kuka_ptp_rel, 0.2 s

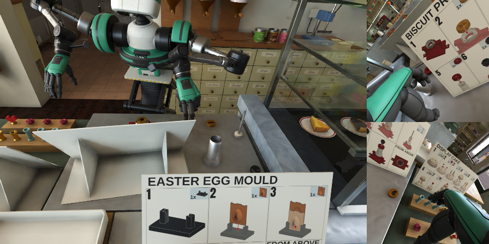R joints -4 119 23 136 78 -55 68, 457 -220 176, 0 0 -100, 100 0 0, 96, tips 15 -12 123, 21 106 124, 4 106 125, -13 107 122, -28 104 102. L joints 82 68 -59 122 52 -99 70, 511 299 167, -3 8 -100, -88 -47 -1, 62, tips 15 -8 124, 24 -85 125, 6 -85 125, -10 -41 66, -21 -39 60. Torso joints 180. Base. Camera 1132 378 607, -79 -11 -60, -17 98 5

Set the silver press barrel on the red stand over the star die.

R: PTP_REL {A1 -0.03, A2 0.00, A3 0.00, A4 -0.09, A5 0.04, A6 0.04, A7 -0.08}
L: PTP_REL {A1 -1.23, A2 3.14, A3 1.16, A4 -5.42, A5 0.86, A6 4.60, A7 -2.38}
L: GRIP(62.1)
